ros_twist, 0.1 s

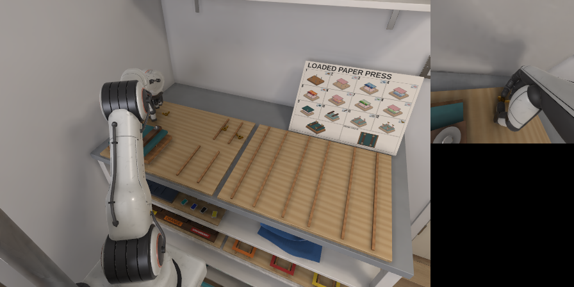R 693 458 10, 2 1 -100, 64 77 2, 6, tips 24 46 155, 25 86 157, 9 62 105, -14 57 94, -31 56 84. Base. Camera -103 -316 742, 66 36 -66, 44 -90 -5

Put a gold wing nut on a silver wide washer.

twist: {linear: {x: 0.000, y: 0.000, z: 0.000}, angular: {x: 0.00, y: 0.00, z: 0.00}}
gripper: {position: 0.002}
thumb: {thumb_x: 0.000, thumb_y: 0.015, thumb_z: 0.002}
index: {index_x: 0.002, index_y: -0.013, index_z: 0.001}
middle: {middle_x: 0.000, middle_y: 0.000, middle_z: 0.000}
ring: {ring_x: 0.000, ring_y: 0.000, ring_z: 0.000}
little: {little_x: 0.000, little_y: 0.000, little_z: 0.000}
cmd_vel: {linear: {x: 0.000, y: 0.000}, angular: {z: 0.00}}
